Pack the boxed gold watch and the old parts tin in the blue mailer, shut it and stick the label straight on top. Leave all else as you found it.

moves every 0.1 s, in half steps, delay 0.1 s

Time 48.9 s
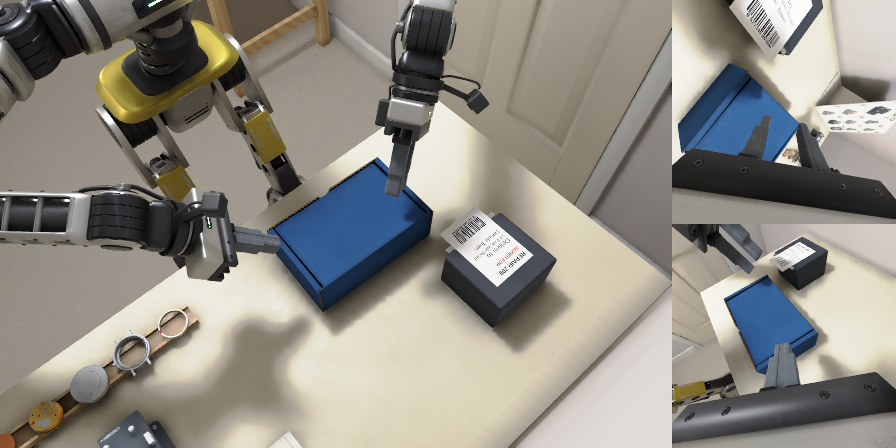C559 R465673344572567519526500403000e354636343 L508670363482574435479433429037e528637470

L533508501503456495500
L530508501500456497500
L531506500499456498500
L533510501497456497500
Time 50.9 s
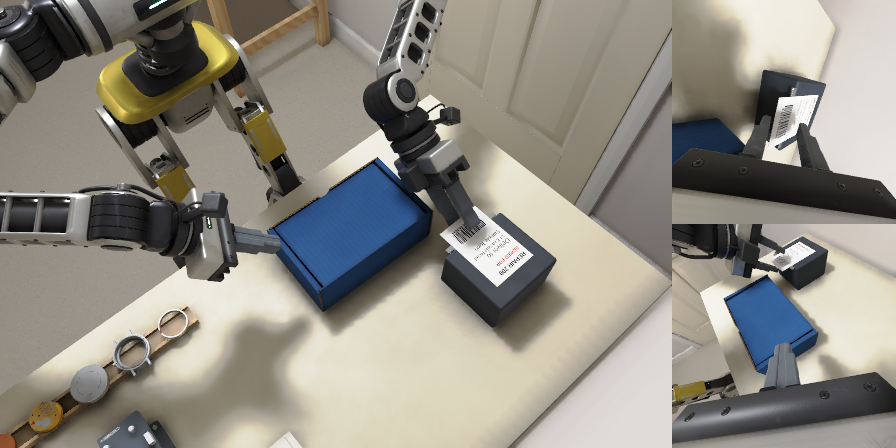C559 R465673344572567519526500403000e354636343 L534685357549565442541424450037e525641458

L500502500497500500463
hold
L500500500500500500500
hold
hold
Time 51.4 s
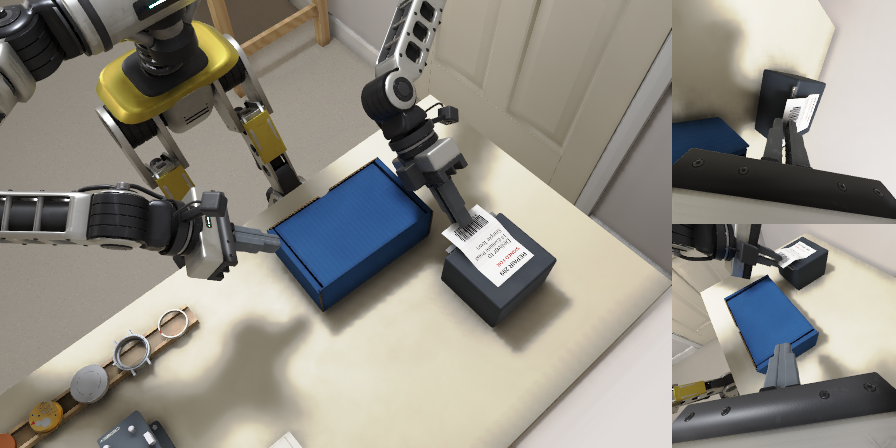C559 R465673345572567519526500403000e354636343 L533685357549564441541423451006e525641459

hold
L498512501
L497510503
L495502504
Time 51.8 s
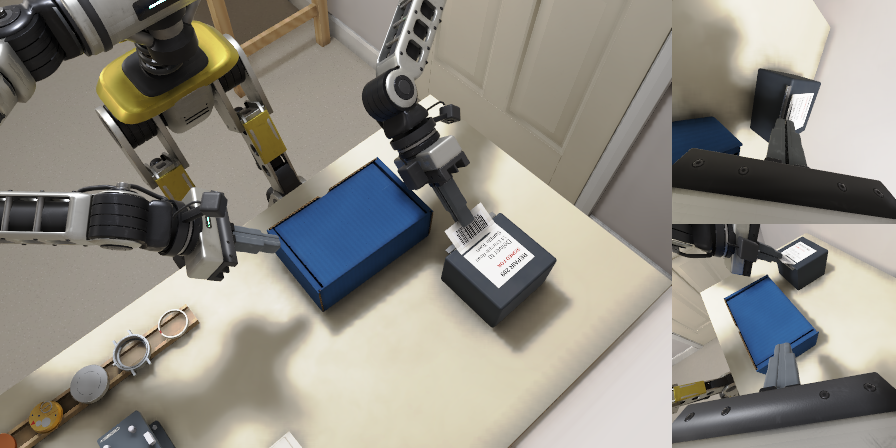C559 R465673345572567519526500403000e354636343 L534683357550562440540422452001e525641459

R500500500 L494492508
L489478512
L484464516
L489456515
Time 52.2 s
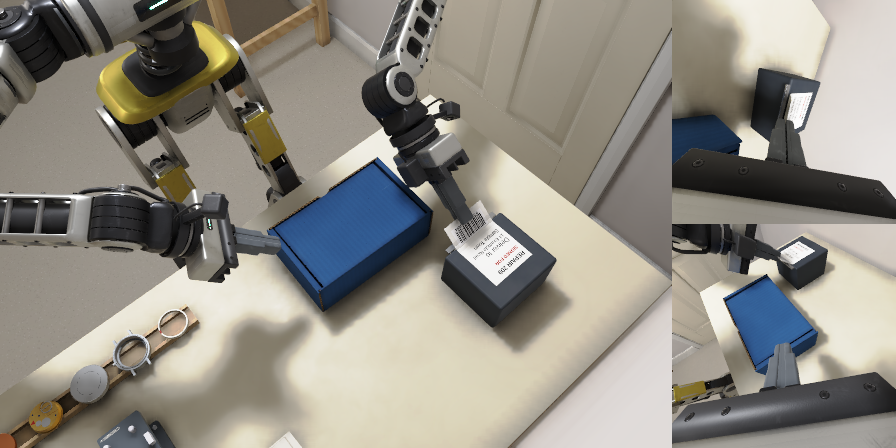C559 R465673344572567519526500403000e354637343 L533681358549563441541423451000e525639460

L490456513
L488454513501500502500
L485456513503504500500
L479462510507512502500
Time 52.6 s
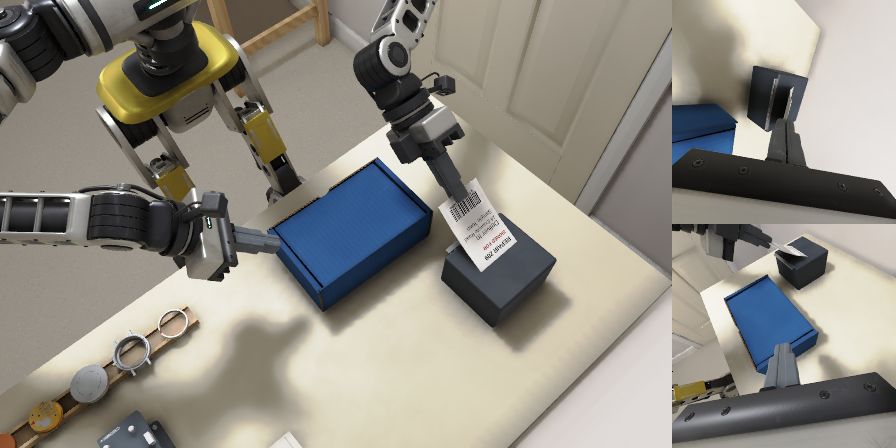C559 R465673345572567519526500403000e354637343 L530671361549564441541423451000e526634462

L475472505511522507500
L469480500512534508500
L465486498513542510500
L462492498513546510500
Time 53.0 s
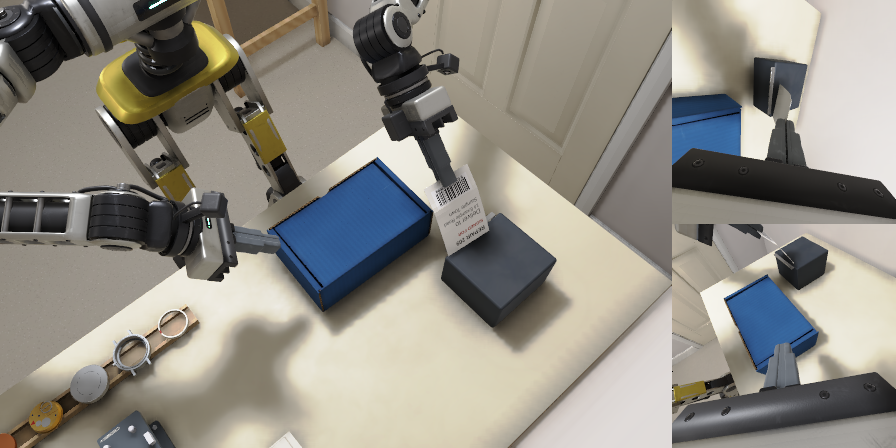C559 R465673344572567519526500403000e354637343 L526665362540569439537428442000e526631465

L462494495509548508500
L462498495506548508500
L465500498504548507500
L465500498500548506500
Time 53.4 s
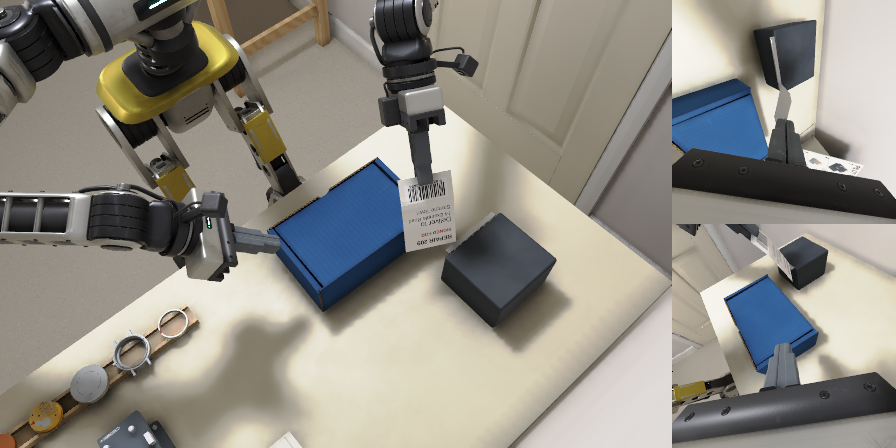C559 R465673344572567519526500403000e354637343 L517663362513576436517435426000e527631466

L466502500498548507500e503516503
L464504501495546507500e502518499
L466504503492546506500e502524499
L466506503490546506500
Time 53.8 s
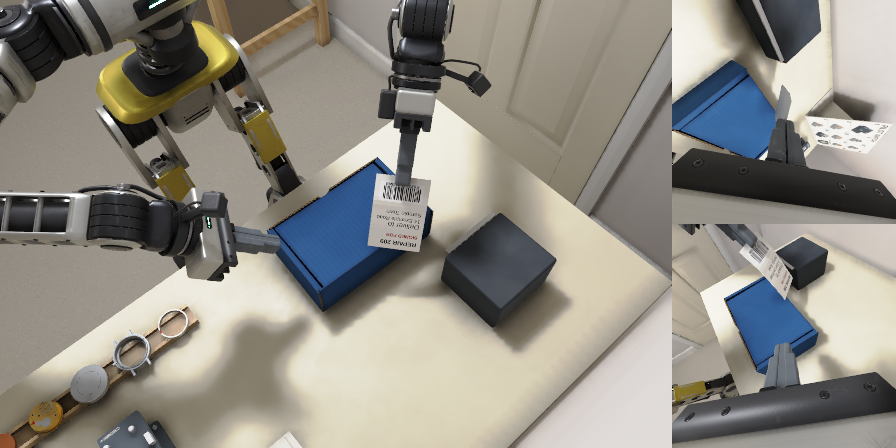C559 R465673344572567519526500403000e354636343 L509663362482575436491434425000e527635467

L466506503485546507500
L466506503482546507500
L466506503478546508500
L467506504476544509500
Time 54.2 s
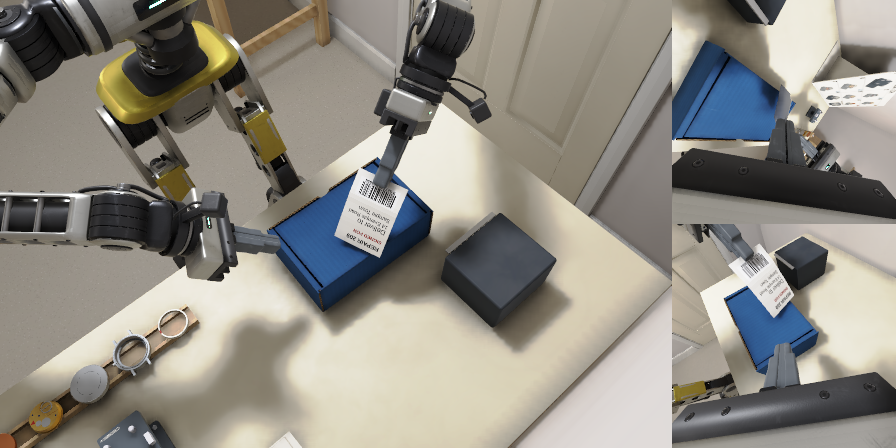C559 R465673344572567519526500403000e354636343 L501664362457567440471426439000e527643466

L468506506476542509500
L474504506480532507500
L483502504484522506500
L491502502490512503500
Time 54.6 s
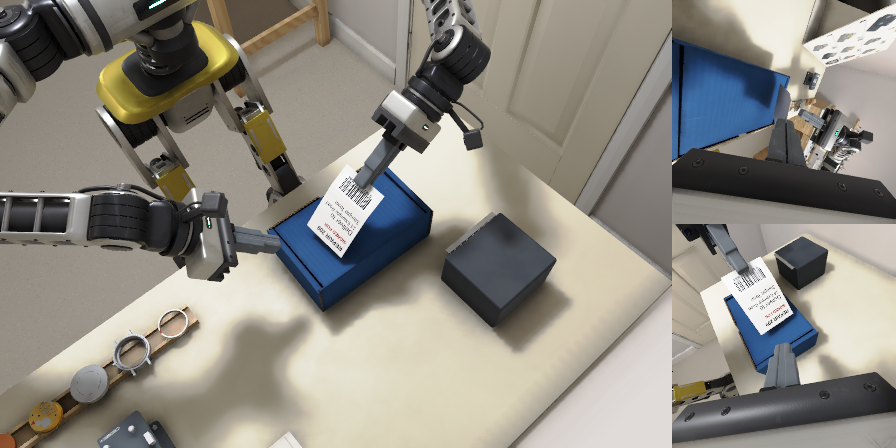C559 R465673344572567519526500403000e354636343 L494666363435554446461416463000e526651464

L496502501496506501500
hold
hold
hold
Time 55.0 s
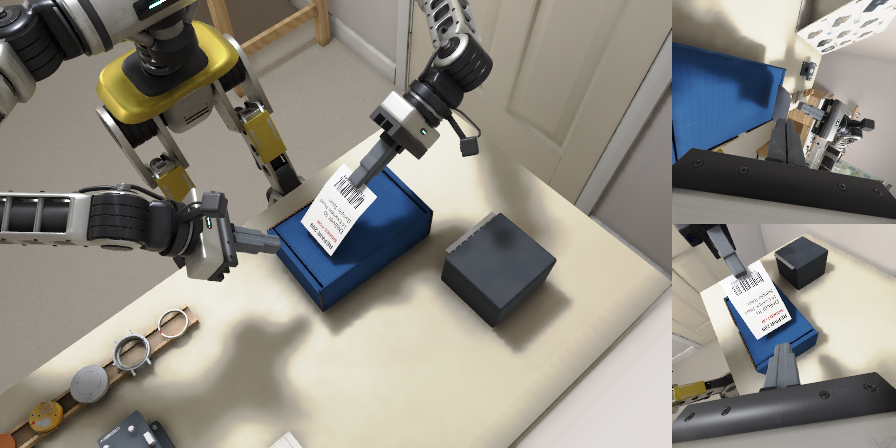C559 R465673344572567519526500403000e354636343 L493666364431550447460413470000e525653463

L501506502
L503512503
L507520505
R504500502 L509526508
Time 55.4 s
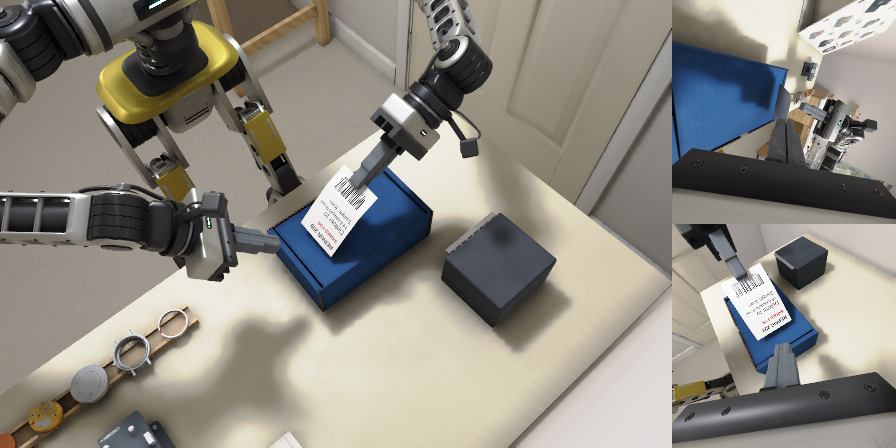C559 R465673344572567519526500403000e354636343 L493667364431550447460413470000e525654464

R515502508 L512530511
R527504517 L512528511
R544508528 L512528508
R556510536e553486495 L512526508
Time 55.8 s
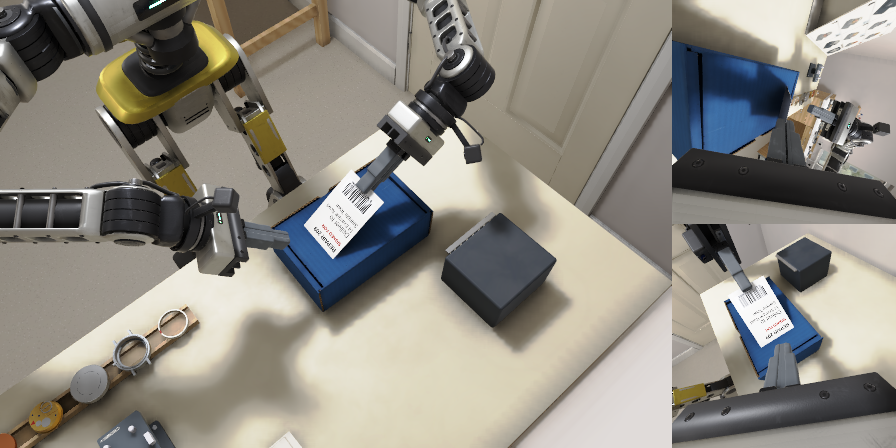C559 R468674346572567519526500403000e357636342 L496673366431550447460413470000e525657466

R559514539 L511528509
R554518533500500500500 L509526508e501504507
R540528526 L507524505
R525536518 L505524503
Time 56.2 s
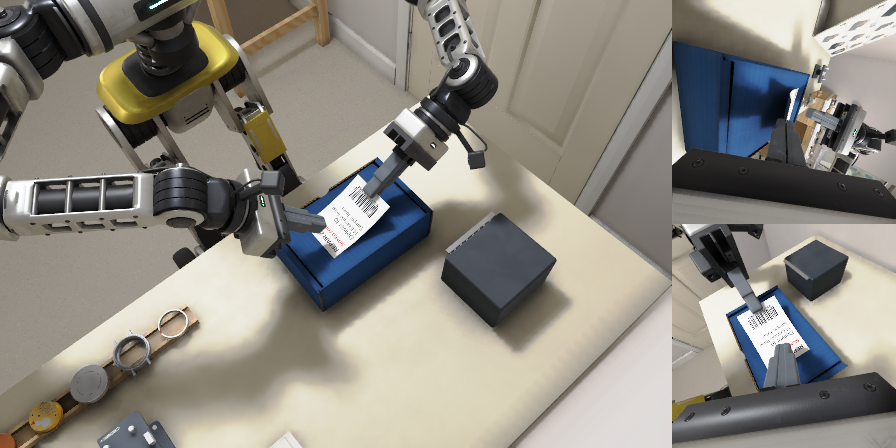C559 R482677355572567520526500404000e369634341 L498679368431550447460413470000e526659468

R512538508 L504520502
R505532503 L503510500
R501524502 L501504502
R500514500
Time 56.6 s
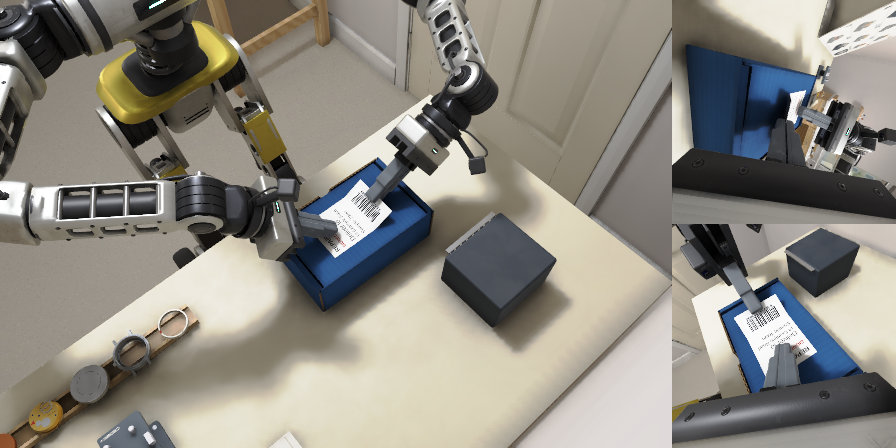C559 R484685357572567519526500404000e374637341 L499683368431550447460413470000e525661468

R497514500
L500500500
hold
hold
L500500500501500502515
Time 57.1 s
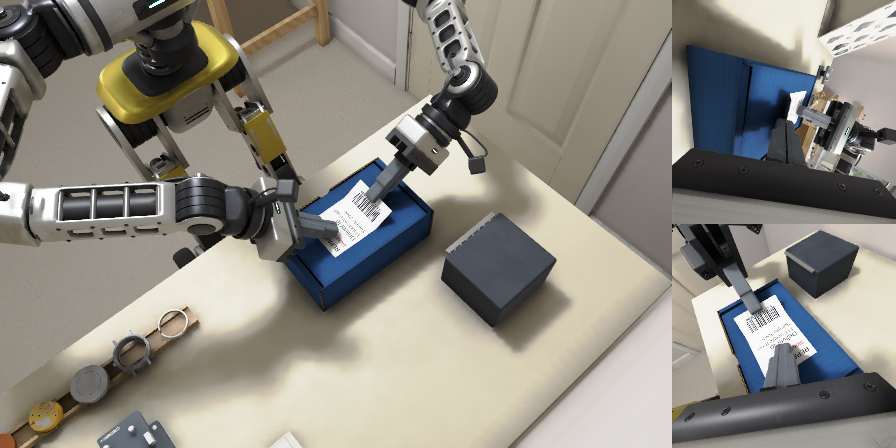C559 R485685357573566519526499403000e374637341 L499683369431550447460413470000e525661469

hold
hold
hold
L503498500
L505496503
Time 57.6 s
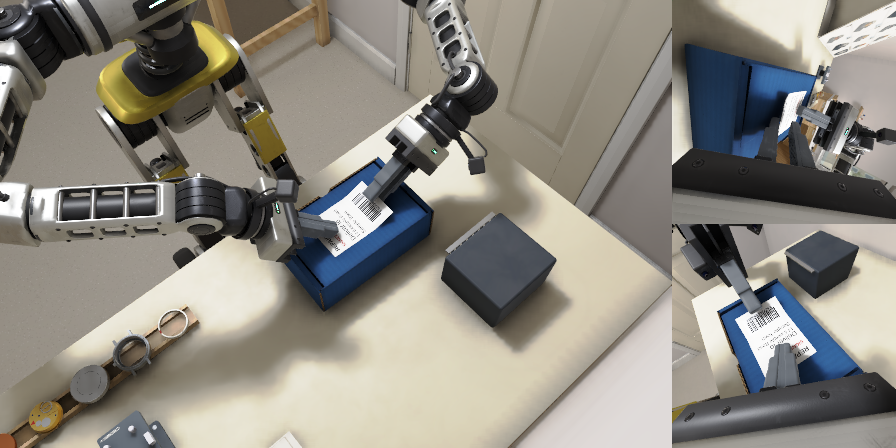C559 R484685357573566519526499403000e373638341 L499683368431550447461413470015e525661468

R498510501 L512492508
R498504501 L520490515
R504494505 L528486521
R513478510 L533482524
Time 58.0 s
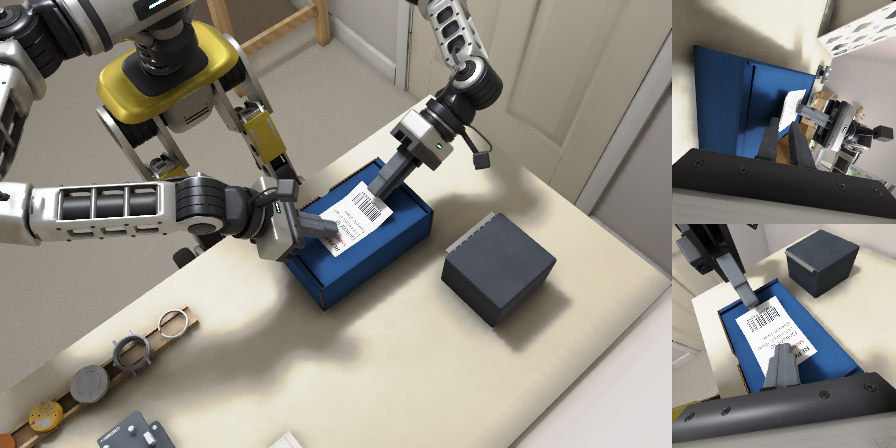C559 R484685357572566519526500403000e374637341 L501681370431550447461413469015e526660470

R523474518 L537476529
R529488522 L541472531
R528506521 L540472529
R517520514 L537470529
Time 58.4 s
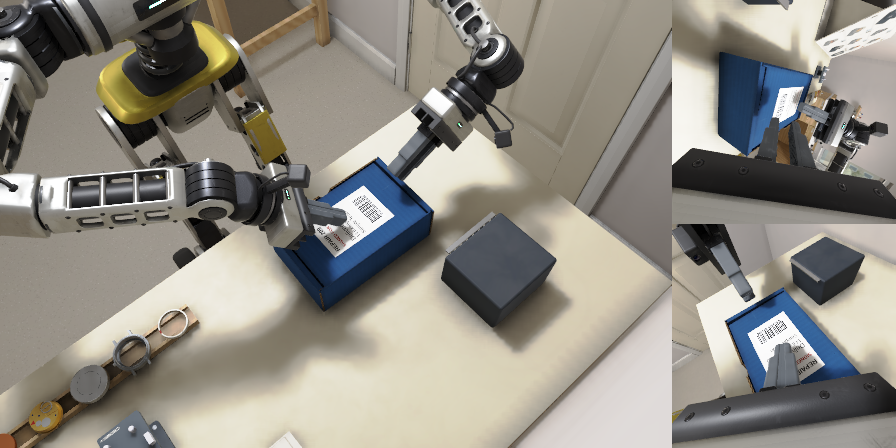C559 R488681360572567519526500404000e378635342 L508677376431550447461413470015e527658474

R508526506 L531474524
R501522502 L523482518
R501510502 L511490509
R500504500 L505496503
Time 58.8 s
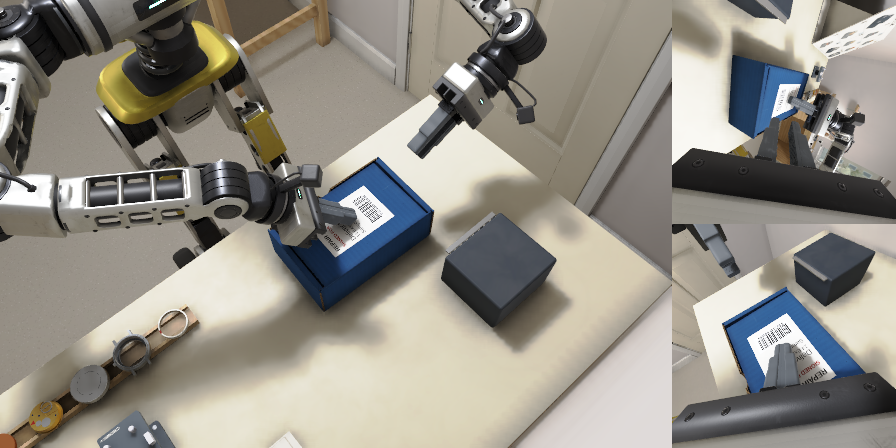C559 R492685362572566519526500403000e381636342 L516671382431550447460413470015e528655477

R505492503
R513478510
R524472519
R532486525
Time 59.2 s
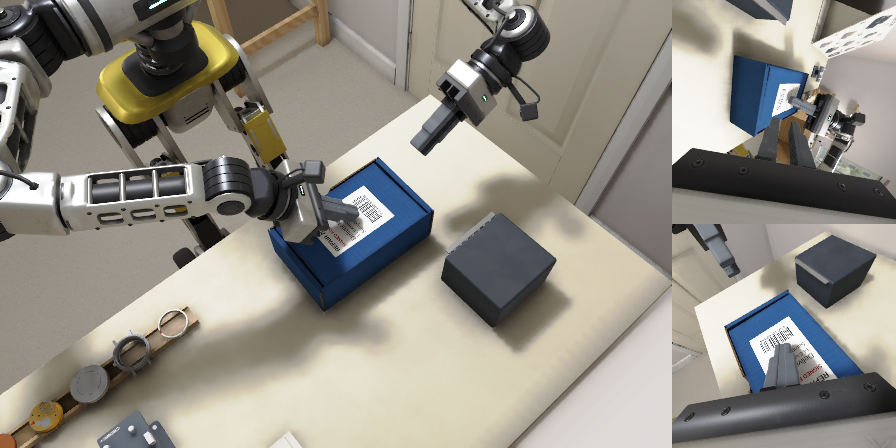C559 R493683363572567520526500404000e383635343 L517670382431550447461413469015e528655477

R531504524
R521520516
R511526507
R505524503
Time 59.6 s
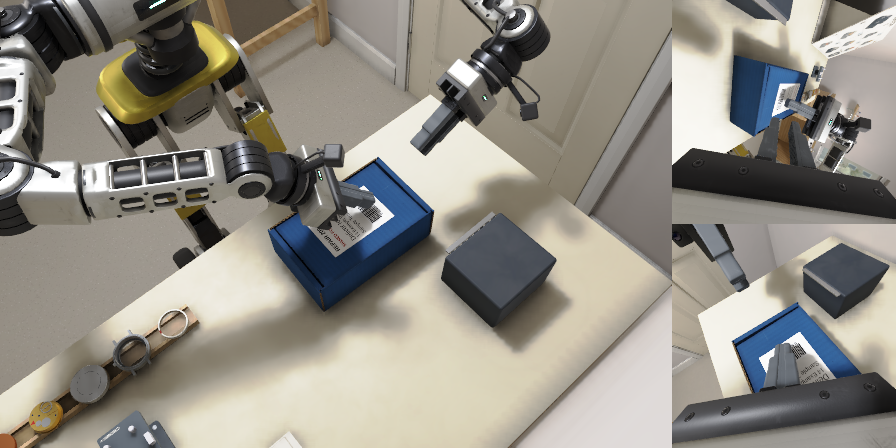C559 R499683368571567519526500404000e390635344 L517670382431550447461413469015e528655477

R501514502
R497506500
R495494497
R492474494e492480499
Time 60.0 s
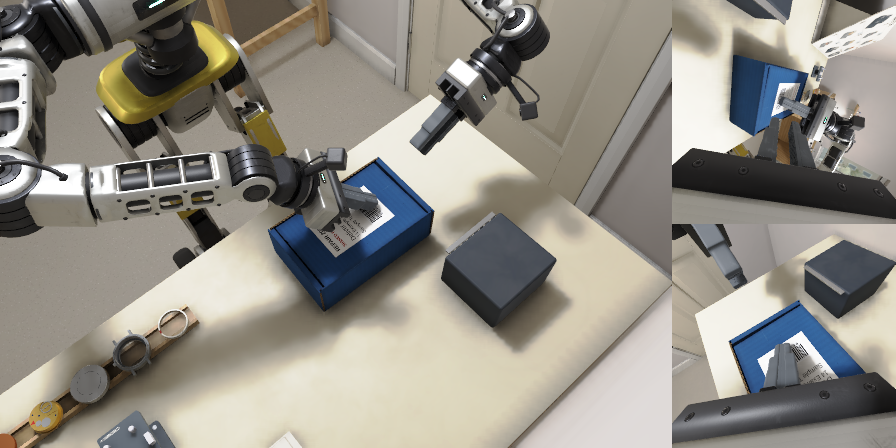C559 R500685368572566519526500404000e390636344 L517670382431550447461413470015e528655477

R492458494
R492464496
R496478498
hold
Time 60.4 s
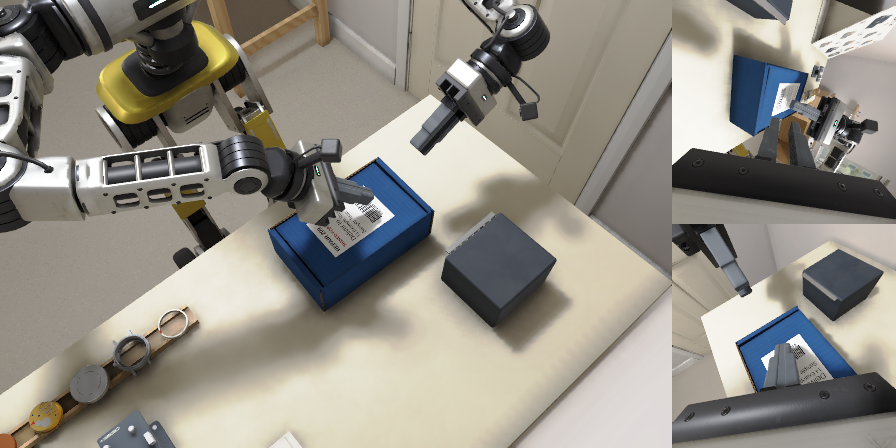C559 R498679367572567519526500403000e388632344 L517670382431550447461413470015e528655477

hold
hold
R486494493500500500540 L501498504500500500540
R470488486500500500540 L502494509500500500540
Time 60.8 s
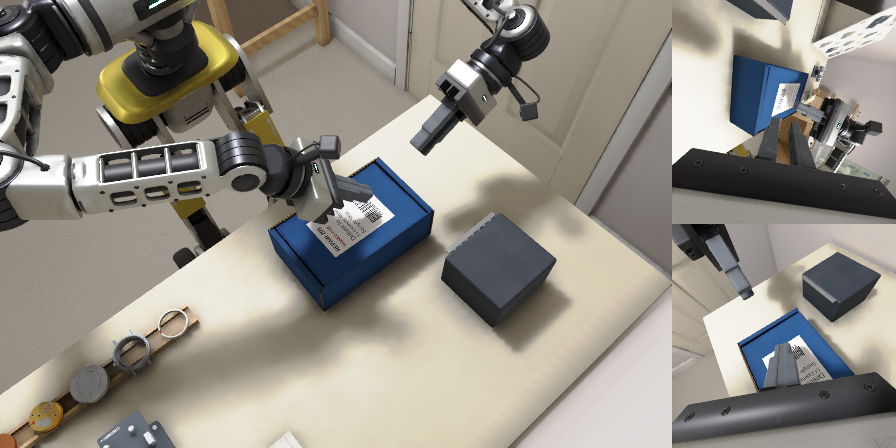C559 R498677367572567519526500404000e388632344 L517670382431550447461413469015e528655477

R447478477500500500540 L504488515500500500540
R429474471500500500530 L508484519500500500517
R415468464 L511482525
R408464462 L512478529
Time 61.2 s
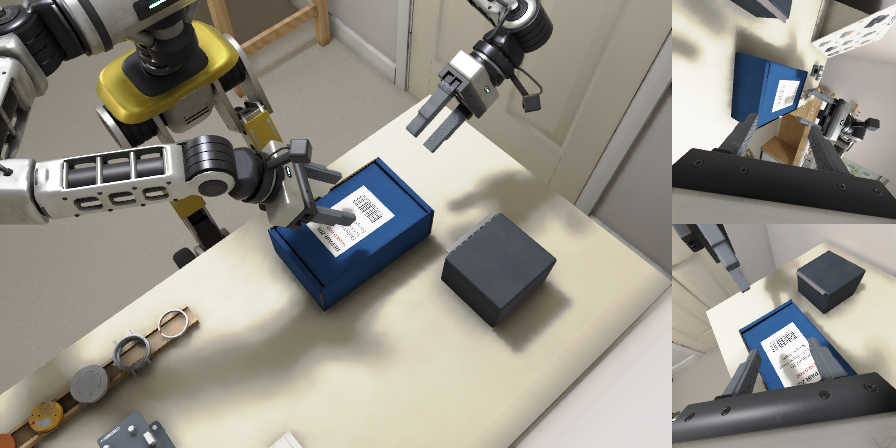C559 R487673362572567519526500403070e376631342 L518668385431550447461413469070e529654480

R407464461 L511476532
R407464461 L510476531
R412466464e413498518 L511480525
R420470468 L510484521
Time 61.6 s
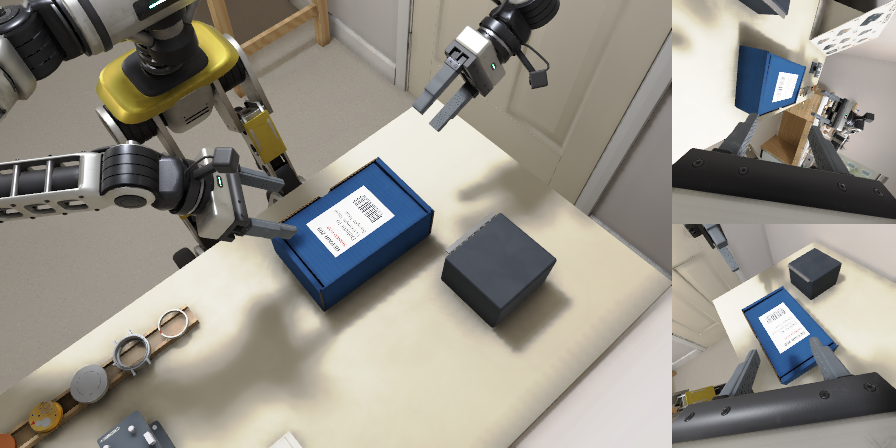C559 R467665354572567519526499403070e355632343 L520663392431550447461413469070e529652485

R441478476 L506490516
R462486483 L505492512
R482494491
R495498497
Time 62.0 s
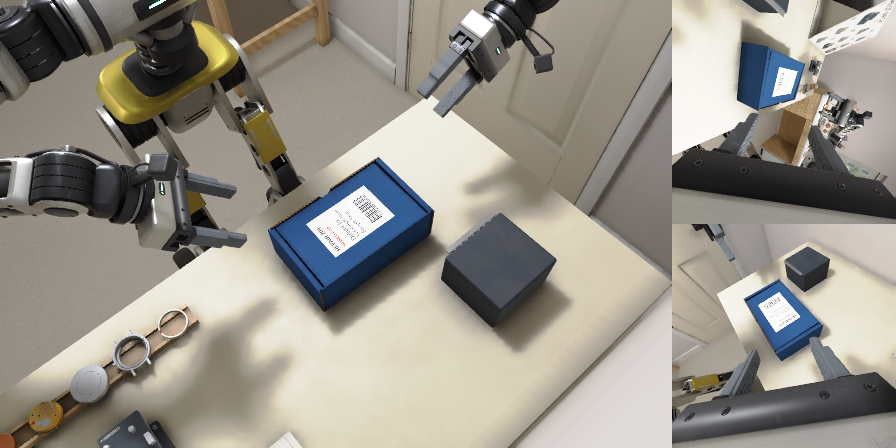C559 R453660349572567519526500403070e343632347 L522661396431550447461413469070e529651487

hold
hold
hold
hold
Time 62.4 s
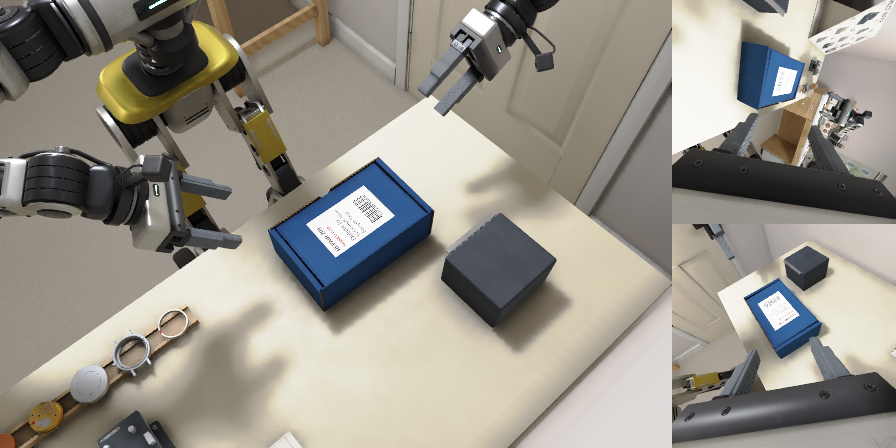C559 R452660348572567519526500403070e342632347 L522660396431550447461413469070e529651487

hold
hold
hold
hold
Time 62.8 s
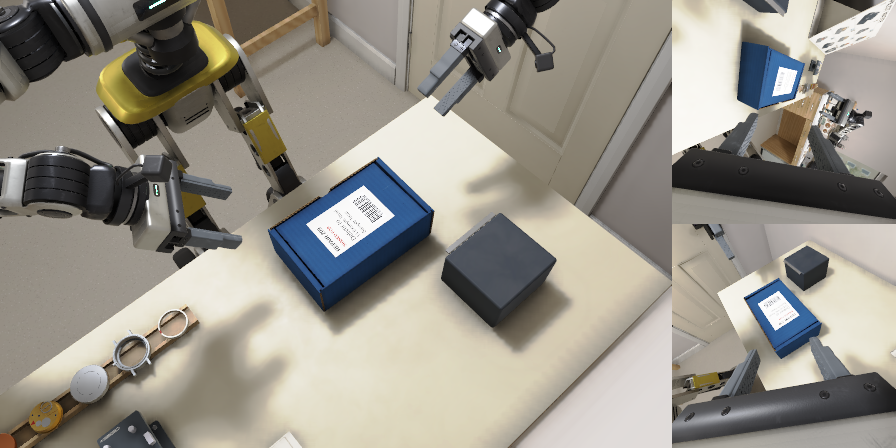C559 R452660348572567519526500403070e342632347 L522660396431550447461413469070e529651487

done
